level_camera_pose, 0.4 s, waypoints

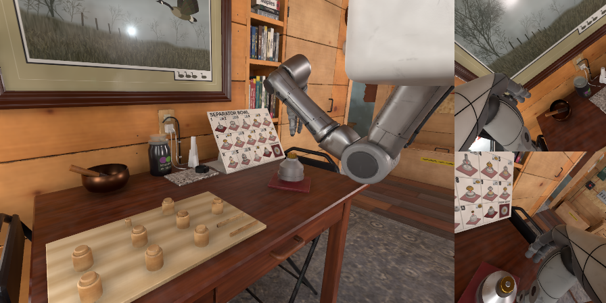R 251 138 834, 0 100 0, 51 0 86, 59, tips 13 14 134, 26 88 136, 7 88 136, -11 43 71. L -289 -252 564, 0 100 0, 62 0 -79, 104, tips 9 10 133, 25 -112 135, 7 -113 135, -11 -113 131. Camera 351, 0 25 97, 100 0 0
R563534458500600500551500586059t500500500i500500500m500500500r500500500 L428437391500600500562500421104t500500500i500500500m500500500r500500500

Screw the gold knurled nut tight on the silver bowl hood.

done
